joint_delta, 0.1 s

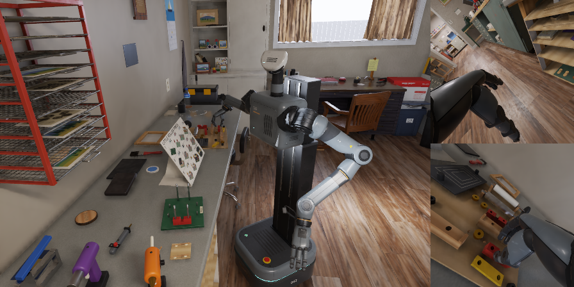R joints -44 38 72 75 81 -73 -50, 6 -785 812, 2 0 -100, 90 -44 2, 26, tips 17 26 124, 25 68 124, 6 68 124, -15 69 121. L joints -53 37 -9 116 -21 -43 84, 240 435 634, 0 0 -100, -71 -70 0, 96, tips 17 13 122, 29 -106 123, 6 -107 125, -18 -107 121. Torso joints 604. Base. Camera 902 1078 1568, -38 -83 -41, -90 43 -4

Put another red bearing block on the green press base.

R503495498497498505492501t500500500i500501500m500499500r500500500 B500500500
